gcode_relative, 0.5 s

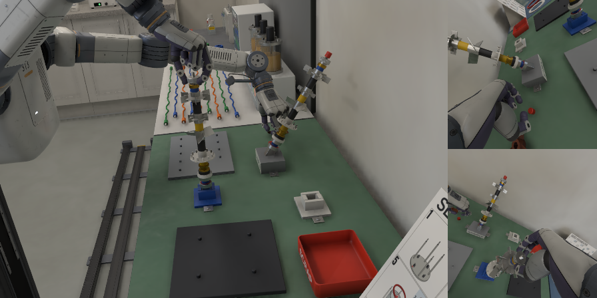R 474 17 323, 0 1 -100, 98 -22 0, 22, tips 14 27 124, 24 65 126, 5 63 125, -10 43 56, -22 42 51. L 688 282 42, 0 0 -100, -34 94 0, 9, tips 17 -30 107, 18 -64 108, 7 -43 74, -10 -40 66, -21 -39 59. Camera 491 -976 612, 3 90 -43, 99 -8 -9

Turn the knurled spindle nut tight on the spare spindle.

T1 G91 G1 X-0.3 Y1.1 Z0.0 A-0.1 B-0.1 C-37.4 S23.2
T1 M100 (thumb) -3.9 -21.0 5.1
T1 M100 (index) 1.7 12.8 3.1
T1 M100 (middle) 0.0 9.3 2.8
T2 G91 G1 X0.0 Y0.0 Z0.0 A0.0 B0.0 C0.0 S8.9
